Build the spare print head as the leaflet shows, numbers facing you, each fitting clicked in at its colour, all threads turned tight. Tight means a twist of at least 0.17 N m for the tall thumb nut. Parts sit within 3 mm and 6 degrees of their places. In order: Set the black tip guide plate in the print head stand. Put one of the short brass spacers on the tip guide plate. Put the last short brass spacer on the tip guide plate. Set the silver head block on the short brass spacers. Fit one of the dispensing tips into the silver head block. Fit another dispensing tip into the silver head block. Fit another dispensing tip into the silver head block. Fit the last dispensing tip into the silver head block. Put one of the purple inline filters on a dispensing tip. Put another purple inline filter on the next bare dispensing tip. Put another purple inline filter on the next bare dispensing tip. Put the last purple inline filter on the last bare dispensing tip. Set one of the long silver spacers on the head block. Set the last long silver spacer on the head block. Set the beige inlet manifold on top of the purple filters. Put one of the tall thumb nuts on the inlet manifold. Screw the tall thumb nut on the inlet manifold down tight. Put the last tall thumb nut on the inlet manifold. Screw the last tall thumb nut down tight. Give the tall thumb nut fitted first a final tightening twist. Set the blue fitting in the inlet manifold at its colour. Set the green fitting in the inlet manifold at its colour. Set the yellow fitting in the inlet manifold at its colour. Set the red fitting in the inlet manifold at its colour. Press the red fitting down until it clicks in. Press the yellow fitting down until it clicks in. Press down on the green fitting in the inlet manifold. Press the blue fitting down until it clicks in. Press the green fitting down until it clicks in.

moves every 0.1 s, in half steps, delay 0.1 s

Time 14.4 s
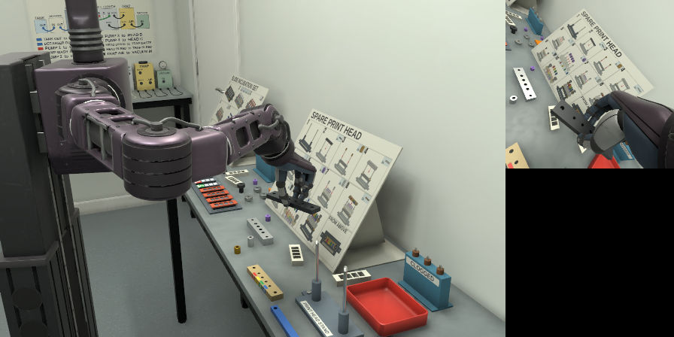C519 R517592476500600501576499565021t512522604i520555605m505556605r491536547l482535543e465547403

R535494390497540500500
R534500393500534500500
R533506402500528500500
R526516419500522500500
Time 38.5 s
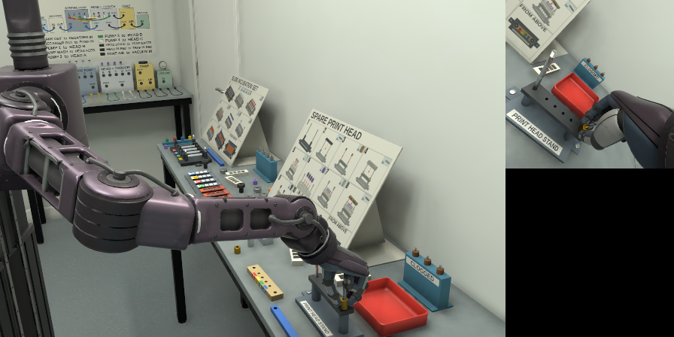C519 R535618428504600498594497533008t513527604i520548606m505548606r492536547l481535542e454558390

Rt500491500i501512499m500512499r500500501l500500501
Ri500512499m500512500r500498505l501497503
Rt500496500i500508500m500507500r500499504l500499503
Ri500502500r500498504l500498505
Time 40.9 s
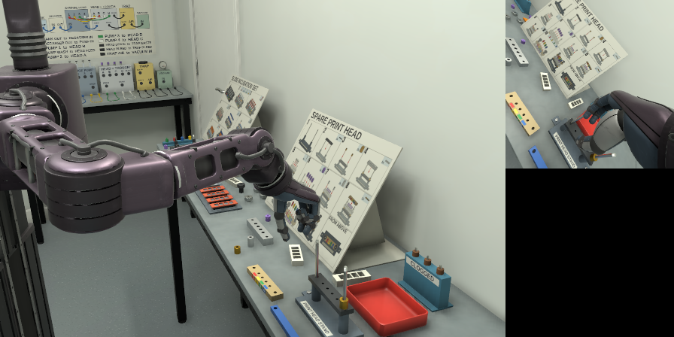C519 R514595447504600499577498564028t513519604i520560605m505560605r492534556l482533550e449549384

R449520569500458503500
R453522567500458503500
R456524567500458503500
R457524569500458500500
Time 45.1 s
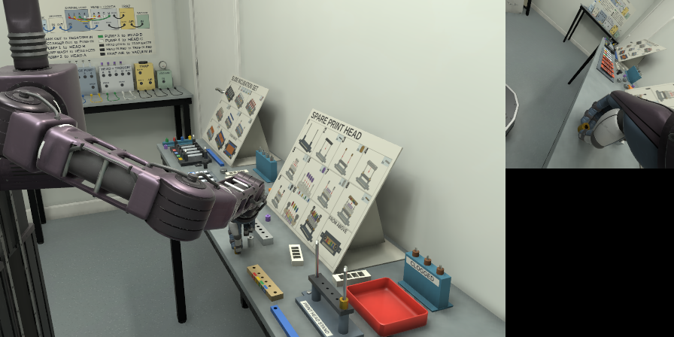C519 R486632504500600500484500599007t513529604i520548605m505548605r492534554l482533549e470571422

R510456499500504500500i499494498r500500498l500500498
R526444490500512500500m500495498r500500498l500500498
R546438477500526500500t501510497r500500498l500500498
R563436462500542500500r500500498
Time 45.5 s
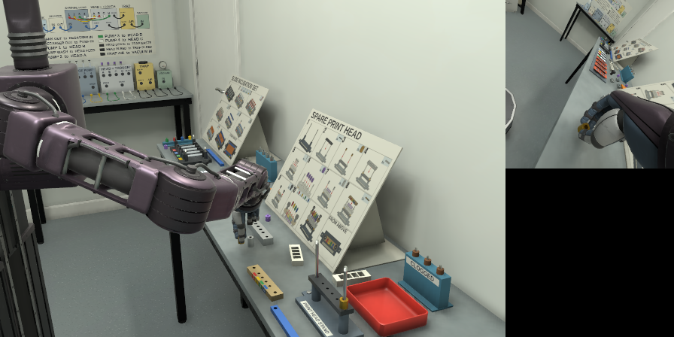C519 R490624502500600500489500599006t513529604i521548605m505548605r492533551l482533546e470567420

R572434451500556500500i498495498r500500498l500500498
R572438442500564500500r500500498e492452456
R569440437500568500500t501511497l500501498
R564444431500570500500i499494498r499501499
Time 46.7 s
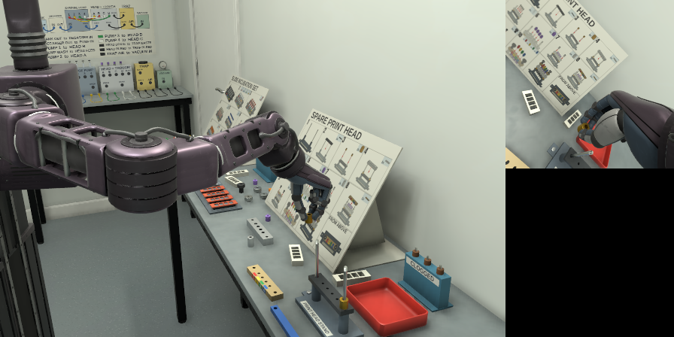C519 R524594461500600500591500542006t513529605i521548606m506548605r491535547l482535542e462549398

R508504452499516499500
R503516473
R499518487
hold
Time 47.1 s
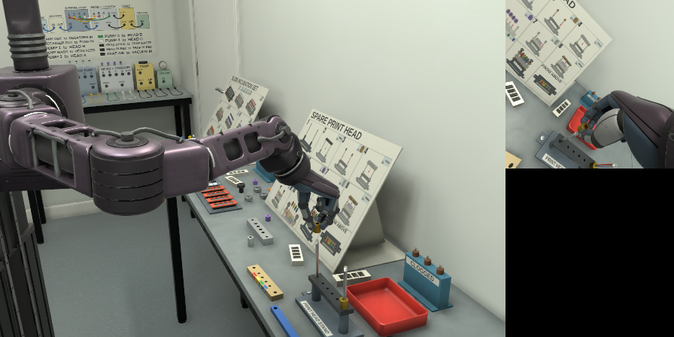C519 R526595452501600500594499533006t513529605i521548606m506548605r492536547l482535542e459548394

hold
hold
R499502501501500499500
R497506500506500497500
R497510500
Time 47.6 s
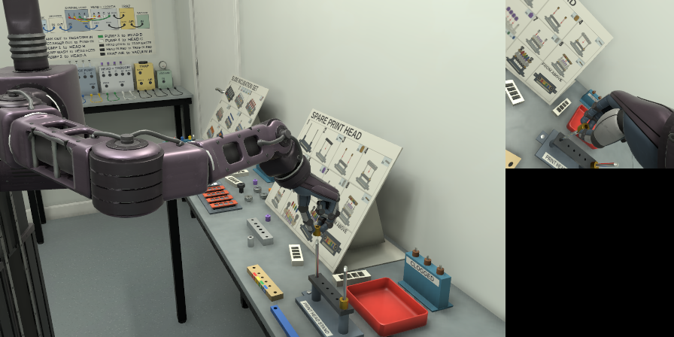C519 R526596452501600500594499533006t513529605i521548606m506548605r492536547l482535542e459548393

R497514500
R499516501
R497518503
R497526503
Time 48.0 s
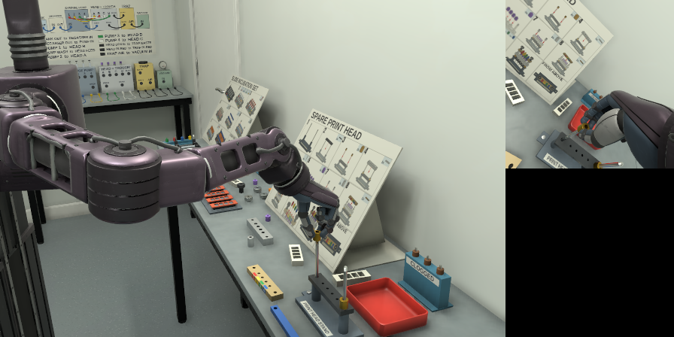C519 R526599452502600502594497533006t513529605i521548606m506548605r492536547l482535542e458550393

R499536501
R499550501
R497556503t502510497i498494498m499495498r500501500
R497558503
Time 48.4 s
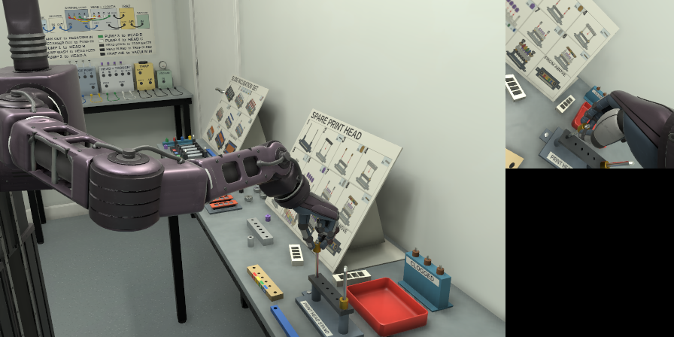C519 R526605452502600503594498533006t513529604i521548606m506548605r492536547l482535542e458553393

R499554501
R499544501
R497528503
R499514501
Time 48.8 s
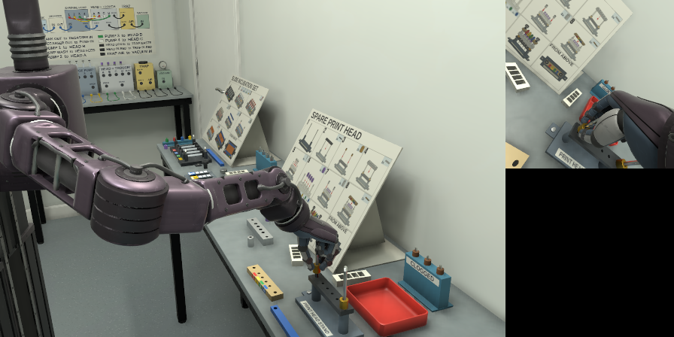C519 R526616452502600503594498533006t513529605i520548606m505547605r492536547l482535542e458559394

Rt501511496i499493497
hold
Rt501512496
Rm500495498
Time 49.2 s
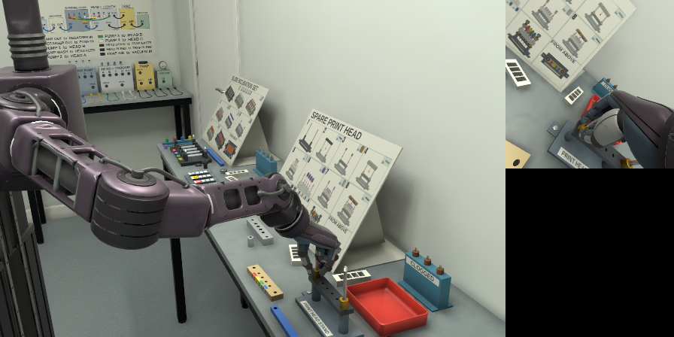C519 R526618452502600503594497533006t513529604i520548605m505547605r492536547l482535542e458560395

hold
hold
R499500501
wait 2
Rt501506498i499497499m500497499
Rt500499500i500499500m500499500
Rt500498500i500502500m500502500
Rt500496500i500504500m500504500
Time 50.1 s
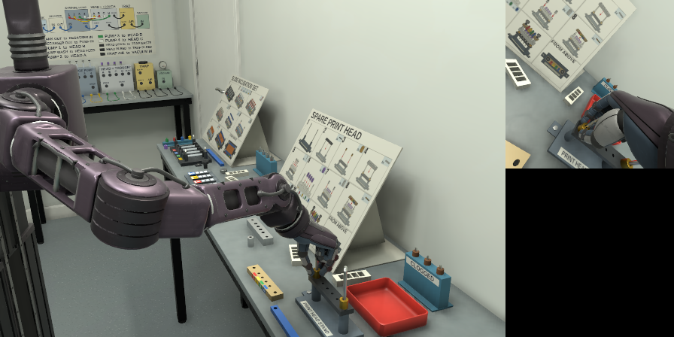C519 R526618452502600503594497533007t513528604i520549606m505547605r492536547l482535542e458560395

Rt500490500i500511500m500513500r500500501l500500501
Rt500484500i500518500m500519500r500497503l500499502
Rt500489500i500513500m500514500r500499504l500498505
Rr500498506l500499503
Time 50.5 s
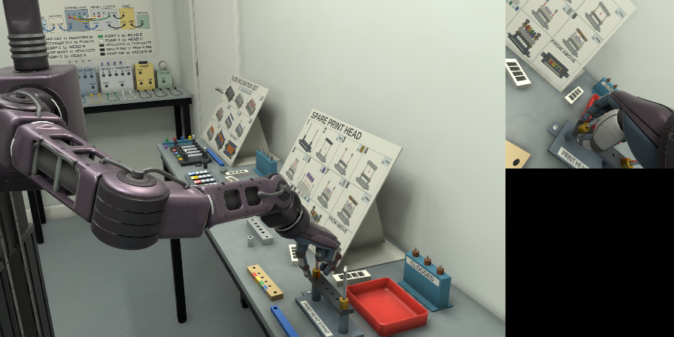C519 R526618452502600502594497533028t513519605i521559606m505559606r492536548l482535543e458560395

Ri499501500
Rr500499504l500500501
hold
Rl500500501
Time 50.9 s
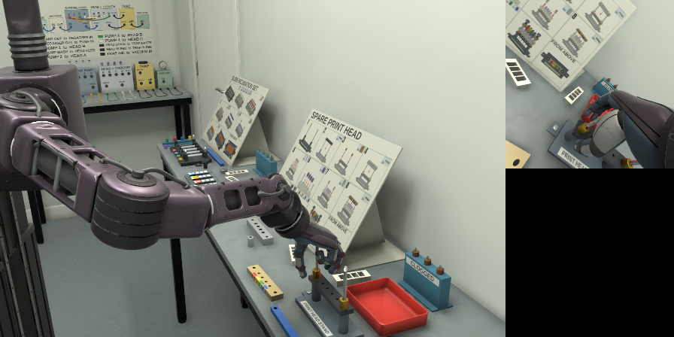C519 R526618452502600503594497533041t513513604i520566606m505566605r492534554l481533547e458560395

Rl501500501
Rl501500501
Rl500500501
Rl500500501
R499490501l500500501
R497472503l500500501
R497448503e498472491
R499426501e499460490
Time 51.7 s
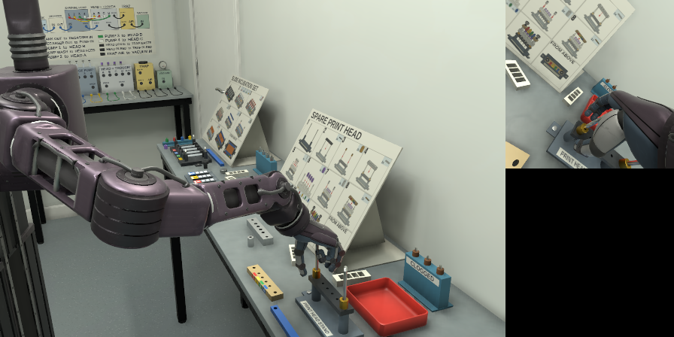C519 R526616452502600503594497533041t513513604i520566606m505566605r492534555l482533549e458559394

R499416501l501500501e499456490
R499420501
R497432508
R493450520
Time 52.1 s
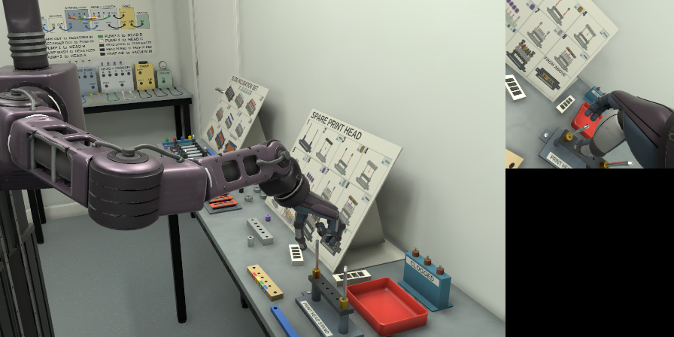C519 R526602452502600503594497533041t513513604i520566606m505566605r492534555l482533550e458551393

R485472540
R477492564
R469506588
R464520600
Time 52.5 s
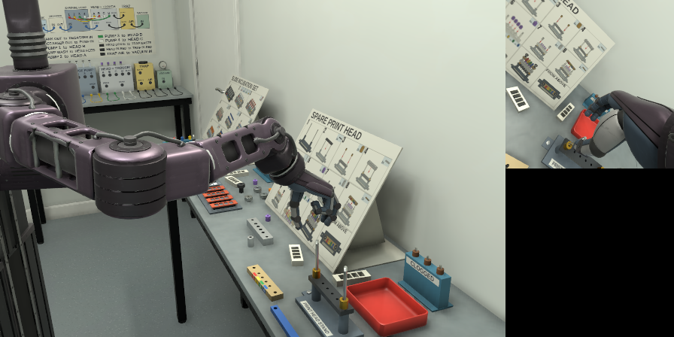C519 R524595458502600503594497533041t513513604i520566606m505566605r492534555l482533550e460549395

R461528609499500501500e540516558
R460534610e542518570
R460534610e539522575
R460538610499498501500e536528584
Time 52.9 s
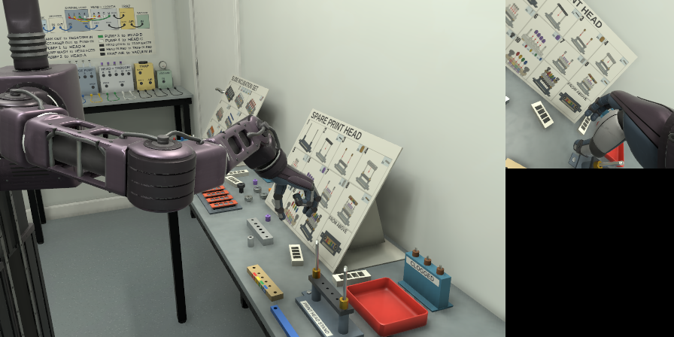C519 R517600478501600502594498533041t513513604i520566606m505566605r492534555l482533550e468552407

R460540610e533526589
R461542609499500501500e531512596
R460542607e528496602
R461544606e521498603
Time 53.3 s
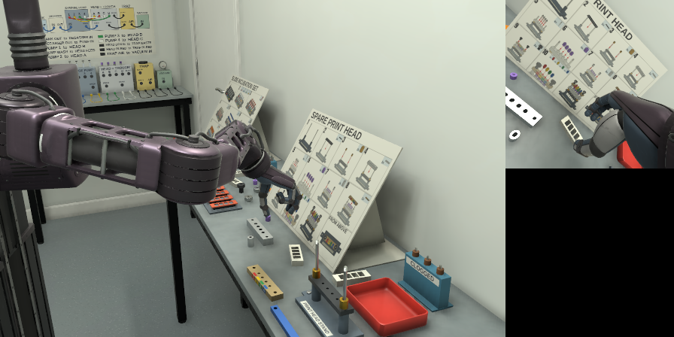C519 R509608499500600501594499534041t513513604i520566606m505566605r492534555l482533550e474557424

R463546602e511514601
R465548595499498501500
R471546581
R476544563
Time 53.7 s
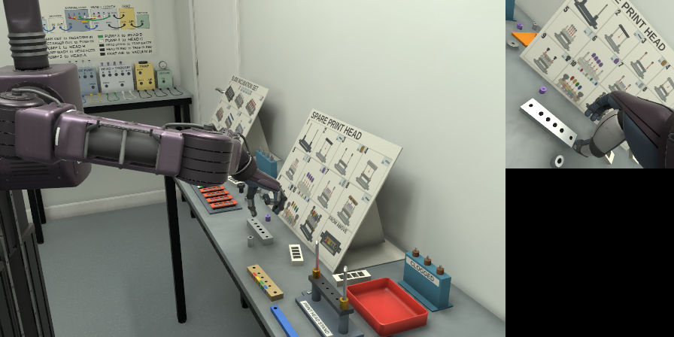C519 R502617519500600500594500534041t513513604i520566606m505566605r492534555l482533550e477559443

R483542543
R488536525
R494524511
hold
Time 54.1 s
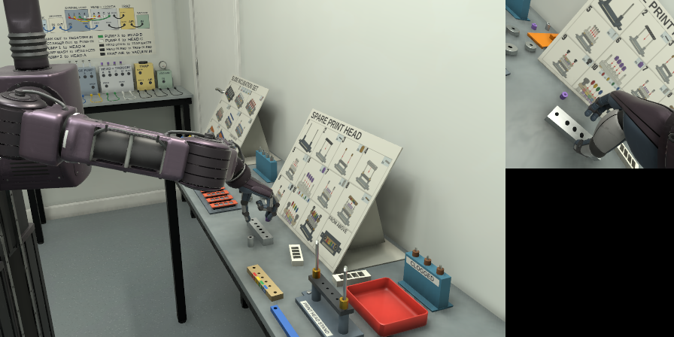C519 R499625528499600500594501534041t513513604i520566606m505566605r492534555l482533550e475565453

hold
hold
R500516500500502500500
R500530500
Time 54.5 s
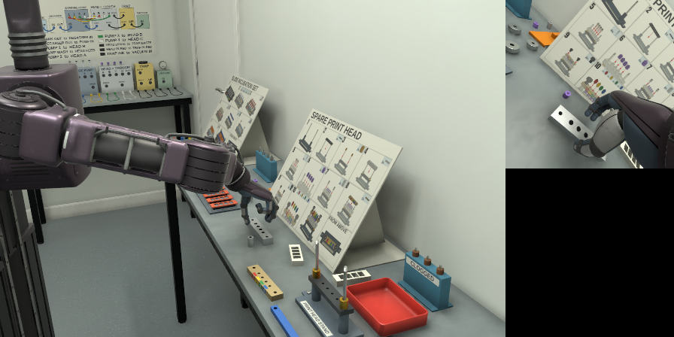C519 R499627528500600500594500534041t513513604i520566606m505566605r492534555l482533550e475566454

R499534501
R499526501500500497500
R497516500
hold
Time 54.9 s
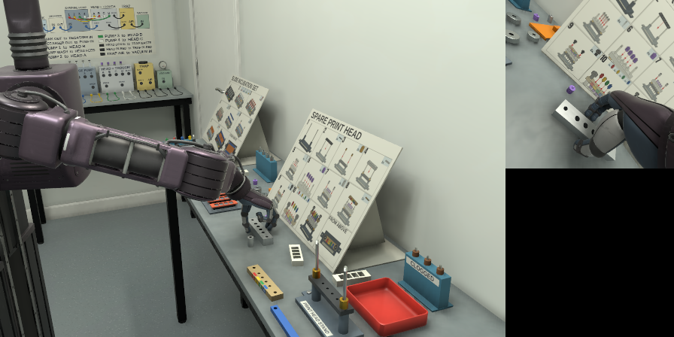C519 R499633528500600500594500533041t513513604i520566606m505566605r492534555l482533550e473570455

hold
R499500501
hold
Rt500505500i500494500m500495500
hold
Rt500505500i500494500m501495500
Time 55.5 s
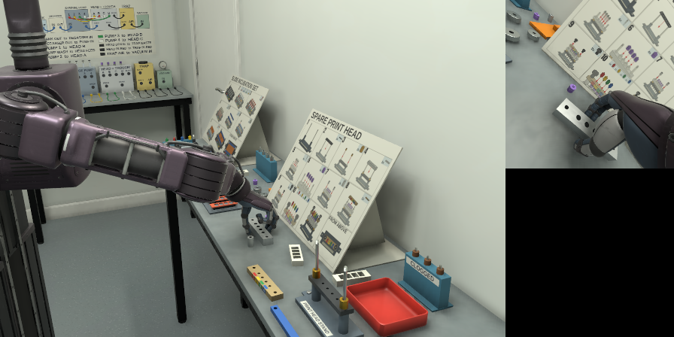C519 R499633528500600500594500533036t513515605i520563606m505564606r492534555l482533550e473570455

Rt500504500i500494500m501495500
Rt500504500i500494500m500495500
Rt500504500i500493500m500494500
Rt500504500i500499500m500494500
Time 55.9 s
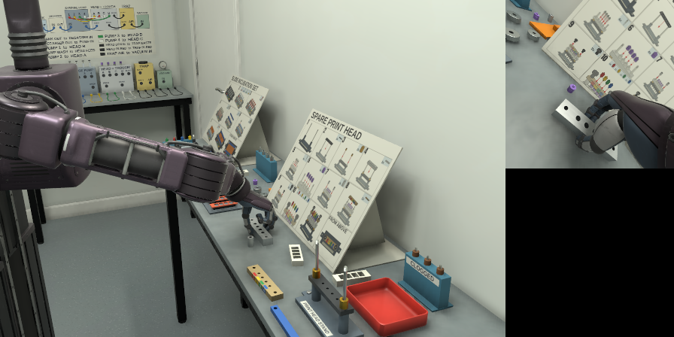C519 R499633528500600500594500533025t513520605i520556606m505558606r492534555l482533550e473570455

Rt499500500m500494500
Rt500506499i500494499m500497499
Rt501517495i499489497m499493496r500501498l500500498
Rt503527490i498485495m499489494r500500497
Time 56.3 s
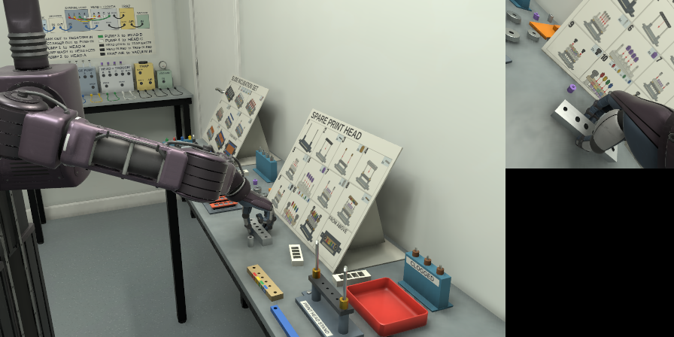C519 R499633528500600500594500533023t513519605i520554606m506555606r492534555l482533550e473570455

Rt503529489m499488494
R500488500i498485495r500500498l500500498e506486500
R500472500r500500498
R507452490t503527490i498484494r500500498l501500498
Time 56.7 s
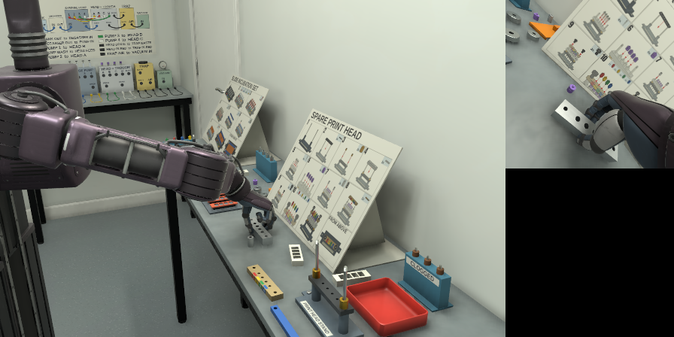C519 R499632528500600500594500533020t513521604i520554606m505554605r492534552l482533547e473570455

R519436477r500500498l501501498
R534424458
R542420440r500500498l500500498
R547422427e512442430
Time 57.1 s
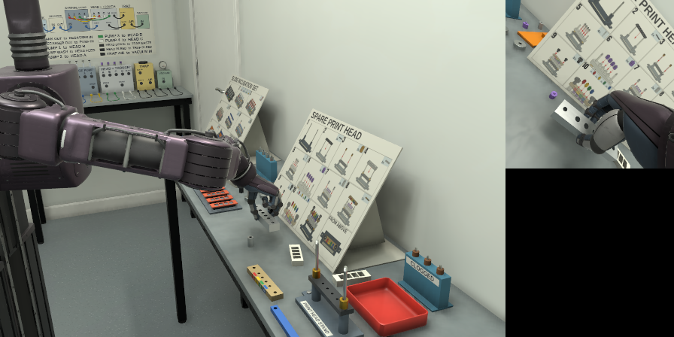C519 R504620523500600500594500533020t513521604i521553606m505554605r492534550l483534545e476563449

R547428419e505446422
R546434414r500501499l500501499e499448422
R542440410e492458420
R542444407e485460416
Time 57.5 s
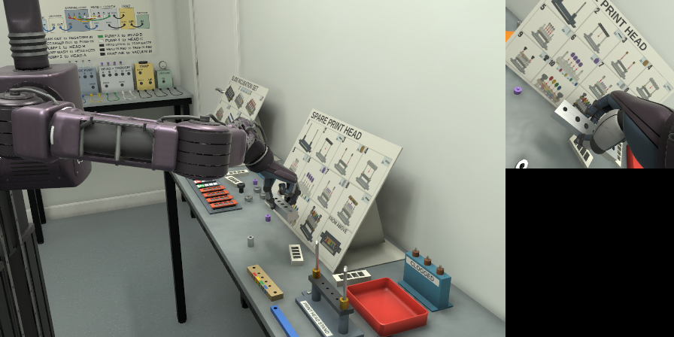C519 R513607507501600500594499533020t513521604i521553606m505554605r492534548l482534544e477553435

R540446401e480464416
R538452400r499501499l500501499e477466421
R534456398
R531460395
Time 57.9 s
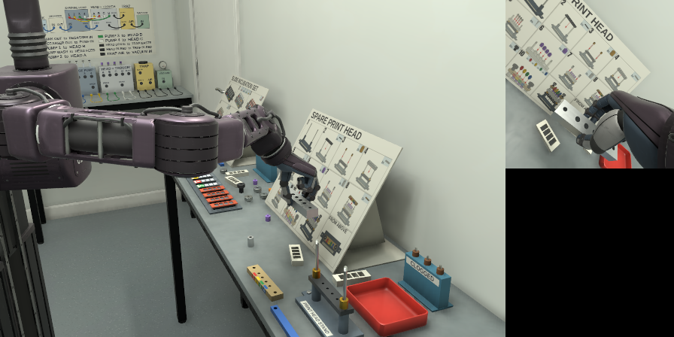C519 R521597487500600500594499534020t513521604i521553606m505554605r492535548l482535543e474545419

R529464392
R526470389
R522478388
R517488392e456490440
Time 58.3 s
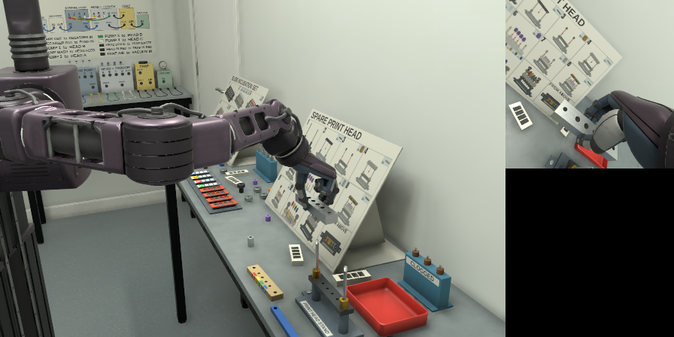C519 R527591466500600500594499534020t513521604i521553606m505554605r491535547l482536543e467542404

R512498397
R504510410
R499520428
R496526452
